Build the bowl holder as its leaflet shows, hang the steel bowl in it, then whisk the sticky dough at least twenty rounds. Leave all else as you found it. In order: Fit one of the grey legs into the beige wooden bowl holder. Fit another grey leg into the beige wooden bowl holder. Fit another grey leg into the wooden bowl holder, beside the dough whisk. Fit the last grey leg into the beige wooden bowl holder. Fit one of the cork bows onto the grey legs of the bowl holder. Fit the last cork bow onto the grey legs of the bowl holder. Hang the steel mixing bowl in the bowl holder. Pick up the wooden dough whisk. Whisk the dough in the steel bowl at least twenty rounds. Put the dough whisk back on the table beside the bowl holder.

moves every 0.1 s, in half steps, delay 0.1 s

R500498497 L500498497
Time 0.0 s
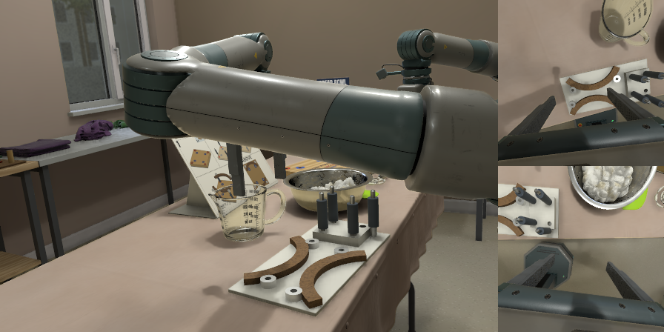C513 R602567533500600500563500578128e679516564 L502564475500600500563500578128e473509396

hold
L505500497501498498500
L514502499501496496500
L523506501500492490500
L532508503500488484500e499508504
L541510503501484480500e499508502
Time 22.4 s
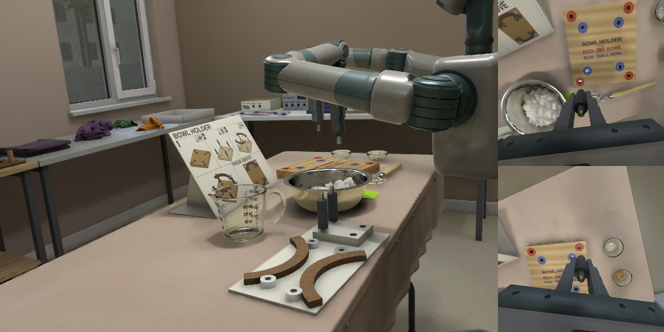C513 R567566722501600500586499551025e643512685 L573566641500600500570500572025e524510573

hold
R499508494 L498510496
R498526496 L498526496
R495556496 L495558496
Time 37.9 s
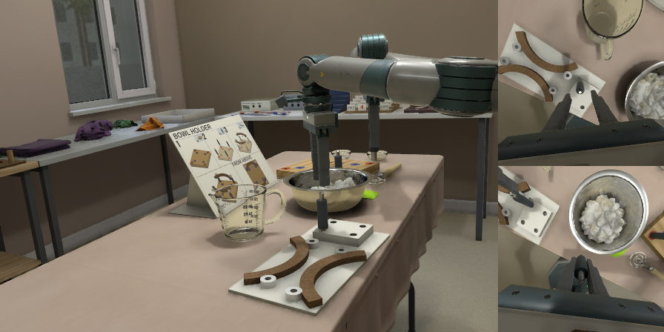C513 R584566565500600500518500598025e605510646 L539576518500600500490500600050e597519456

L503498497
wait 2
L501514496
L502532494
L501562493
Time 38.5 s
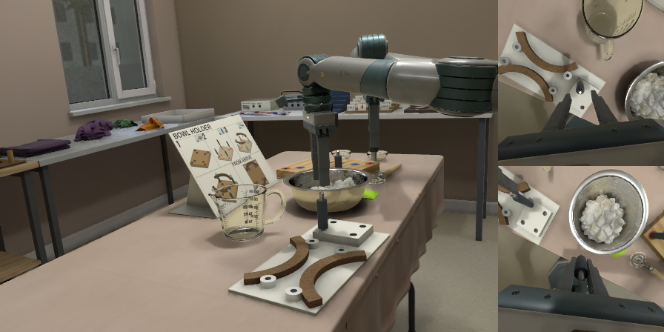C513 R584566565500600500518500598025e605510646 L539577518500600500490500600050e596520455

L501586493
L501600493
L501600496e498556499
L503584497
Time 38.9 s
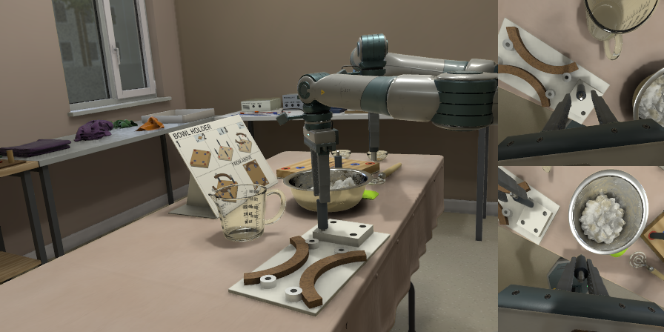C513 R584566565500600500518500598025e605510646 L538591517500600500490500600050e596529454

L504564498
L504538498
hold
L501504498500500500500
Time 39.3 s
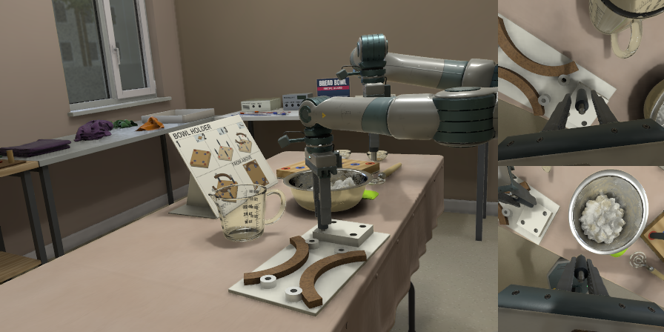C513 R584566565500600500518500598025e605510646 L539601517500600500490500600050e596533453

L501500498500500500460
L503498500500500500460
L503498500500500500465
hold
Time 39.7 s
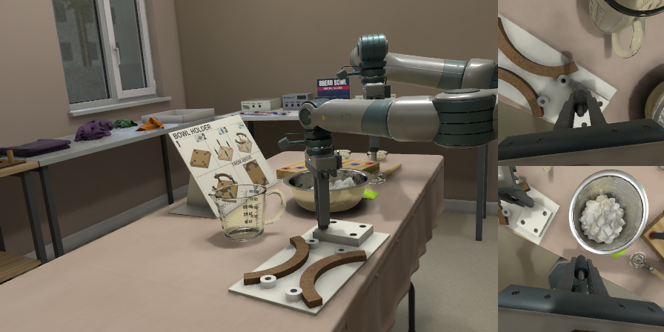C513 R584566565500600500518500598025e605510646 L538602517500600500490500600025e596533454

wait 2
L501484498
L501468498
L501436498
L504410498
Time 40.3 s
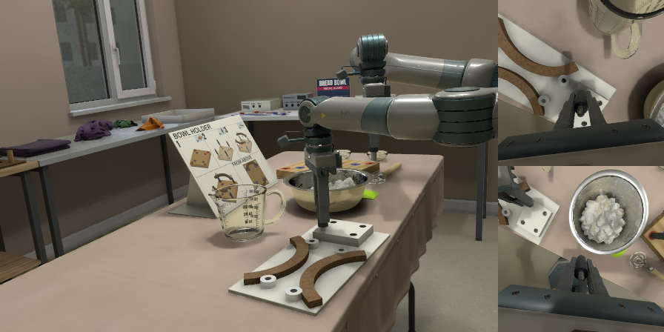C513 R584566565500600500518500598025e605510646 L538598517500600500490500600025e596531454

L503386497
L498376496e503432515
L485374487e504426524
L469382477
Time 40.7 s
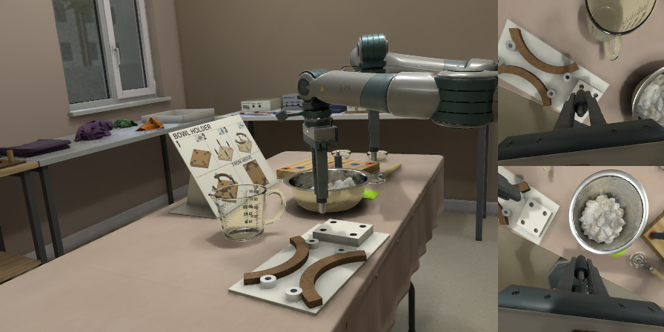C513 R584566565500600500518500598025e605510646 L538580516500600500490500600025e596521455

L451402465500502500500
L436428458
L439458458499502502500
L451478465499502502500
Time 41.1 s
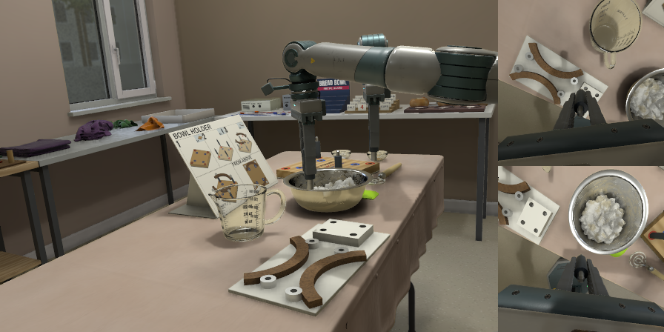C513 R584566565500600500518500598025e605510646 L528566511501600500491500600025e597513462

L472492477
hold
hold
hold
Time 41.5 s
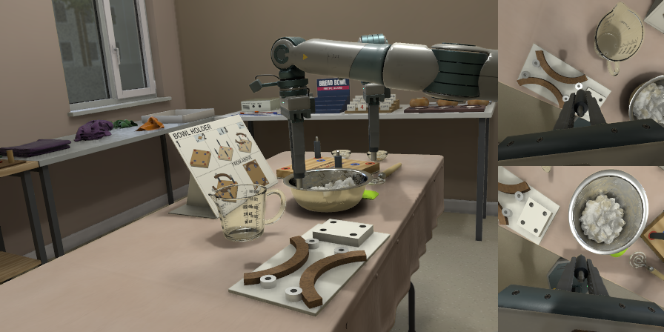C513 R584566565500600500518500598025e605510646 L524566508500600500492500600025e597513465

L504498498
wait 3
L505498497
hold
hold
L504498498
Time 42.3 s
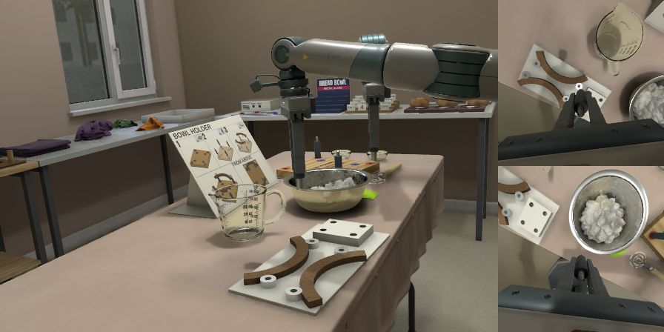C513 R584566565500600500518500598025e605510646 L525566508500600500492500600025e597513465

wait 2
B501500498
B504499490
B510498479
B515497468
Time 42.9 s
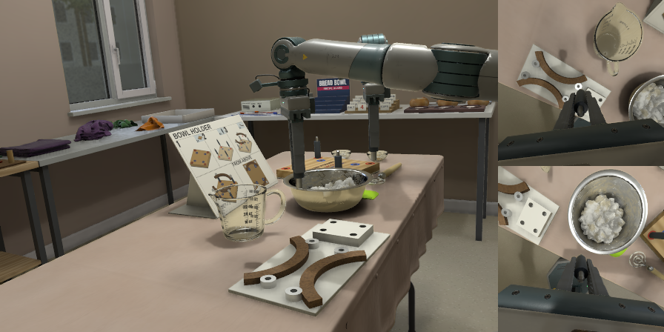C513 R584566567500600500519500598025e606510649 L524565511500600500493500600025e593513468

B520496457
B523495447
B527494439
B530493432
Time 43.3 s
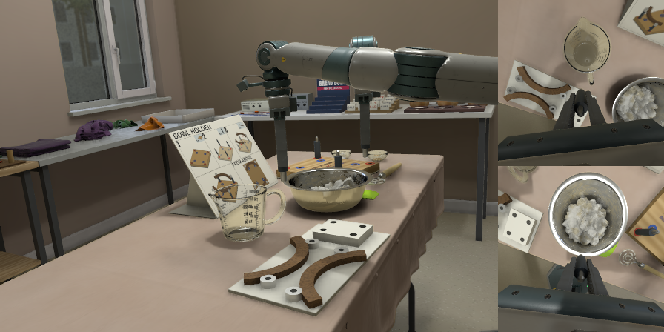C513 R581566585500600500532500595025e615510665 L514566538501600500506500600025e576513488

B533492425
B535491420
B537490418
B537490417
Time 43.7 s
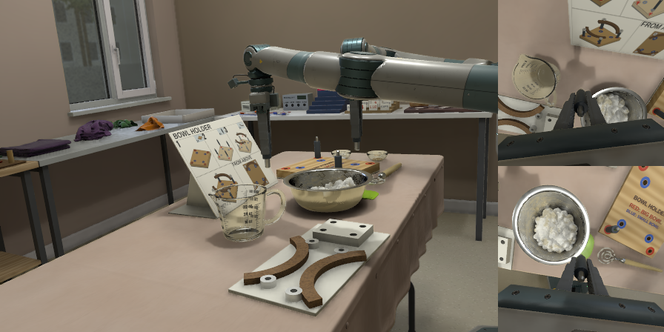C513 R582566615500600500552500586025e634510687 L507566584500600500528500596025e556513523

B536491418
B535491419
B534492423
B532492428
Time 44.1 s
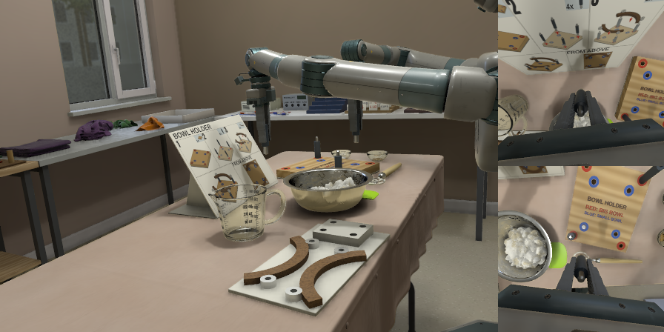C513 R591566647500600500570500571025e658510704 L510566634500600499550501587025e544513562

B528493436
B525494444
B521496453
B517497462
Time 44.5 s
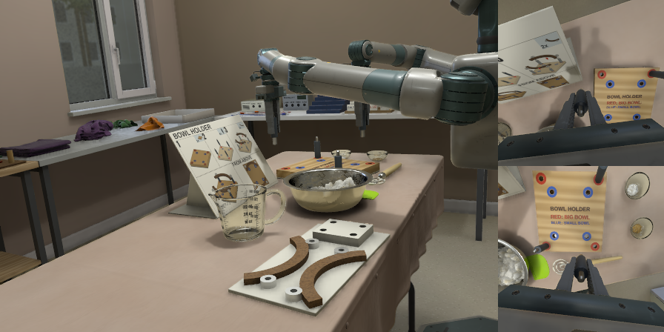C513 R603566670500600500582500557025e677510713 L521566671500600499564501577025e541513592

B511498473
B506499485
hold
hold
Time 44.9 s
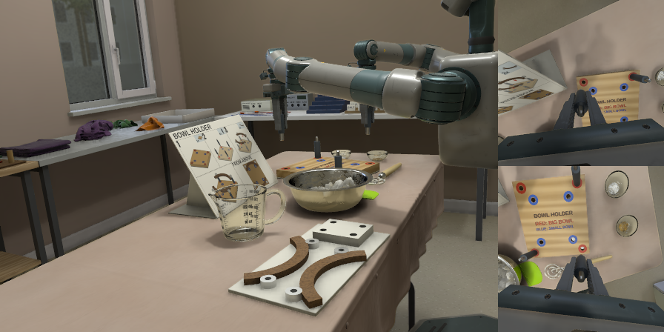C513 R608566677500600500586500552025e683510715 L527566684500600499569501572025e541513601

hold
hold
hold
hold
